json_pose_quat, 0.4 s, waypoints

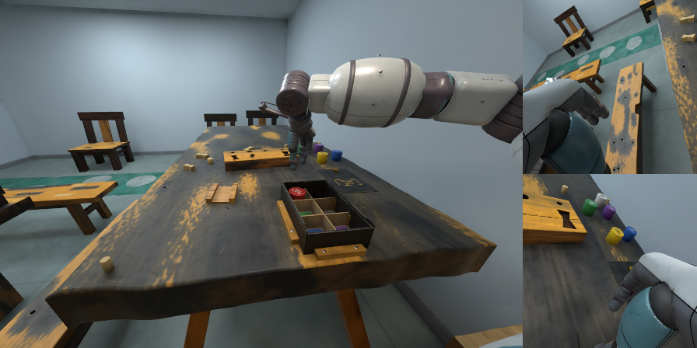R 654 -495 1110, 0 0 -100, 32 -95 0, 33, tips 21 21 153, 21 95 155, 9 54 93. L 648 251 1286, 0 0 -100, -100 0 0, 119, tips 21 14 152, 30 -130 154, 6 -130 154. Base. Head -34 24. Camera 239 -51 1324, 76 -51 -41, -56 -83 0
{"right": {"position": [0.654, -0.495, 1.110], "rotation": [0.002, -0.987, -0.160, -0.002], "gripper": 0.033, "thumb": [0.021, 0.021, 0.153], "index": [0.021, 0.095, 0.155], "middle": [0.009, 0.054, 0.093]}, "left": {"position": [0.648, 0.251, 1.286], "rotation": [0.000, -0.707, 0.707, -0.001], "gripper": 0.119, "thumb": [0.021, 0.014, 0.152], "index": [0.030, -0.130, 0.154], "middle": [0.006, -0.130, 0.154]}, "base": [0.000, 0.000, 0.000], "head": [-0.593, 0.418]}

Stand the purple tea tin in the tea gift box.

{"right": {"position": [0.654, -0.494, 1.110], "rotation": [0.003, -0.987, -0.161, -0.002], "thumb": [0.022, 0.020, 0.153]}, "left": {"position": [0.649, 0.251, 1.286], "rotation": [0.000, -0.707, 0.707, 0.000]}, "base": [0.071, -0.063, -0.001], "head": [-0.595, 0.414]}
